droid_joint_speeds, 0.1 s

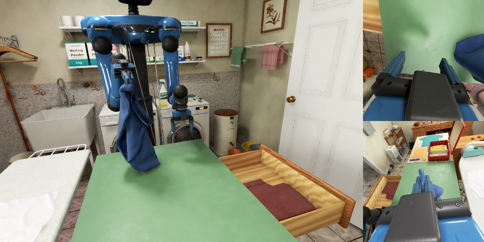R joints -18 10 142 -6 -84 3, 553 -90 620, 91 18 -38, 19 -98 0, 9. L joints -8 6 108 0 -109 8, 477 161 310, 8 0 -100, -1 -100 0, 92. Torso joints 790. Base. Camera 1389 -111 697, -91 27 -32, 29 95 -4

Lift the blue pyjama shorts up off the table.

[0.00, 0.00, 0.00, 0.00, 0.00, 0.00, 0.95, 0.00, 0.00, 0.00, 0.00, 0.00, 0.00, 0.02, 0.000, 0.000, 0.000, 0.00]
